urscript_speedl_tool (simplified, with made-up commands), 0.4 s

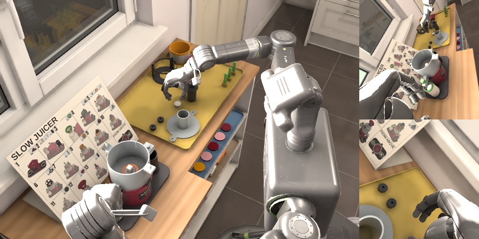R -12 1060 1092, 0 100 1, -99 0 12, 32, tips 15 23 125, 24 70 125, 7 70 125, -10 40 66, -21 39 59. L -146 804 430, 0 100 0, 7 0 -100, 30, tips 15 -25 124, 24 -69 125, 6 -69 125, -10 -40 66, -21 -39 60. Base. Camera 1957, 0 74 68, 100 0 0

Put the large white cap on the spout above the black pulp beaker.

right: speedl(in_tool([-0.084, -0.007, 0.086, 0.00, 0.01, 0.02]), a=5)
right: rq_move(169)
right: set_thumb([0.000, 0.000, 0.000])
right: set_index([0.000, 0.000, 0.000])
right: set_middle([0.000, 0.000, 0.000])
right: set_ring([0.000, 0.000, 0.000])
right: set_little([0.000, 0.000, 0.000])
left: speedl(in_tool([0.001, -0.001, 0.000, 0.00, 0.00, 0.00]), a=5)
left: rq_move(176)
left: set_thumb([0.000, 0.000, 0.000])
left: set_index([0.000, 0.000, 0.000])
left: set_middle([0.000, 0.000, 0.000])
left: set_ring([0.000, 0.000, 0.000])
left: set_little([0.000, 0.000, 0.000])
set_base([0.000, 0.000, 0.000])
